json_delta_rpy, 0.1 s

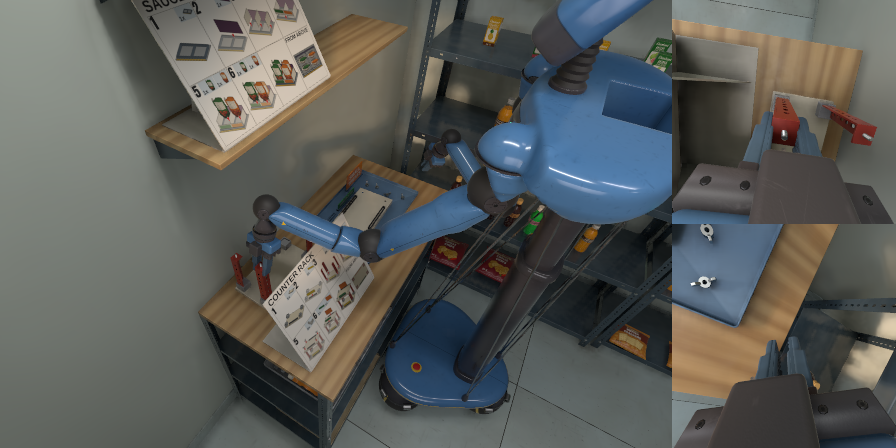R 399 -389 949, 37 -20 -90, 57 -72 40, 13. L 606 477 1029, 1 26 -97, 100 -4 0, 28. Base. Camera 56 972 1984, 35 -59 -73, -85 -52 2

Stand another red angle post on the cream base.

{"left": {"position": {"x": 0.4, "y": -0.4, "z": -2.5}, "grip": 0.00}}
